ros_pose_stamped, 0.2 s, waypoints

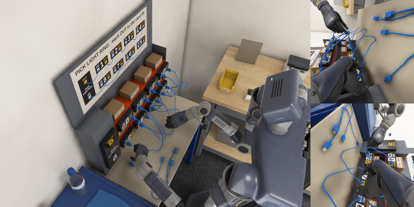R 494 -152 140, 67 -23 -71, 33 94 0, 22, tips 15 21 124, 15 73 125, 6 43 74, -10 40 66, -22 39 59. L 581 108 105, 71 -4 -71, 5 100 -1, 22, tips 15 -22 124, 15 -72 125, 7 -44 73, -10 -41 64, -22 -40 58. Base. Camera 194 637 1280, 30 -58 -76, -89 -46 1
right_pose: {position: {x: 0.4944, y: -0.1523, z: 0.1396}, orientation: {x: 0.155, y: 0.911, z: -0.063, w: 0.376}}
right_gripper: {position: 0.0222}
right_thumb: {thumb_x: 0.0149, thumb_y: 0.0208, thumb_z: 0.1242}
right_index: {index_x: 0.0155, index_y: 0.0728, index_z: 0.1252}
right_middle: {middle_x: 0.0061, middle_y: 0.0433, middle_z: 0.0739}
right_ring: {ring_x: -0.0099, ring_y: 0.0400, ring_z: 0.0662}
right_little: {little_x: -0.0216, little_y: 0.0391, little_z: 0.0592}
left_pose: {position: {x: 0.5810, y: 0.1077, z: 0.1046}, orientation: {x: 0.022, y: 0.924, z: -0.014, w: 0.382}}
left_gripper: {position: 0.0215}
left_thumb: {thumb_x: 0.0151, thumb_y: -0.0216, thumb_z: 0.1243}
left_index: {index_x: 0.0147, index_y: -0.0723, index_z: 0.1252}
left_middle: {middle_x: 0.0066, middle_y: -0.0439, middle_z: 0.0731}
left_ring: {ring_x: -0.0099, ring_y: -0.0413, ring_z: 0.0641}
left_little: {little_x: -0.0217, little_y: -0.0398, little_z: 0.0575}
base: {forward: 0.0000, left: 0.0000, turn_left: 0.000}

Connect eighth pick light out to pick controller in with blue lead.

right_pose: {position: {x: 0.4885, y: -0.1510, z: 0.1361}, orientation: {x: 0.230, y: 0.895, z: -0.094, w: 0.369}}
right_gripper: {position: 0.0223}
right_thumb: {thumb_x: 0.0150, thumb_y: 0.0205, thumb_z: 0.1242}
right_index: {index_x: 0.0155, index_y: 0.0728, index_z: 0.1251}
right_middle: {middle_x: 0.0061, middle_y: 0.0435, middle_z: 0.0742}
right_ring: {ring_x: -0.0100, ring_y: 0.0400, ring_z: 0.0663}
right_little: {little_x: -0.0210, little_y: 0.0386, little_z: 0.0589}
left_pose: {position: {x: 0.5885, y: 0.1275, z: 0.0639}, orientation: {x: 0.022, y: 0.925, z: -0.013, w: 0.380}}
left_gripper: {position: 0.0214}
left_thumb: {thumb_x: 0.0152, thumb_y: -0.0216, thumb_z: 0.1244}
left_index: {index_x: 0.0146, index_y: -0.0722, index_z: 0.1252}
left_middle: {middle_x: 0.0066, middle_y: -0.0438, middle_z: 0.0747}
left_ring: {ring_x: -0.0099, ring_y: -0.0410, ring_z: 0.0653}
left_little: {little_x: -0.0216, little_y: -0.0393, little_z: 0.0593}
base: {forward: -0.0001, left: 0.0000, turn_left: 0.000}
